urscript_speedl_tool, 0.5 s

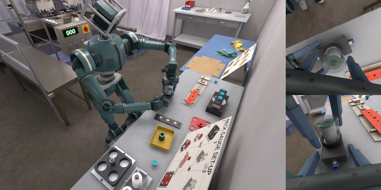R 174 731 811, 46 41 79, 86 0 -50, 74. L 191 688 841, 0 100 0, 95 0 31, 72. Base. Camera 754, 0 65 76, 100 0 0

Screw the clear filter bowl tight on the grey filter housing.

speedl(in_tool([0.012, 0.000, -0.018, -0.04, -0.03, 0.02]), a=5) # right
rq_move(79) # right
speedl(in_tool([0.000, 0.000, -0.021, 0.00, 0.00, 0.00]), a=5) # left
rq_move(88) # left
set_base([0.000, 0.000, 0.000])
